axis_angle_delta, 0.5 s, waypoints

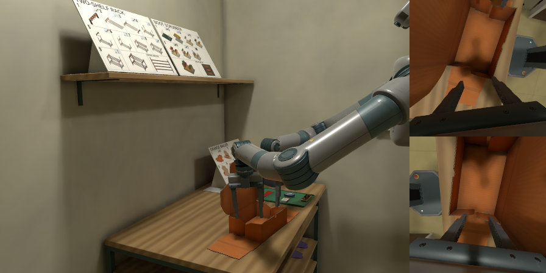R 598 -64 905, 1 0 -100, 99 -16 1, 67. L 607 190 933, -7 -6 -100, -96 -28 9, 83. Base. Camera 188 1375 1412, 45 -88 -13, -89 -45 -2

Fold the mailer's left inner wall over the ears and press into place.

right position: -0.1 0.0 -1.0; rotation: 0.09 0.99 0.13 0.9; gripper: 6.7
left position: 3.5 6.9 -0.3; rotation: 0.09 -0.02 1.00 24.6
base: 0.0 0.0 0.0
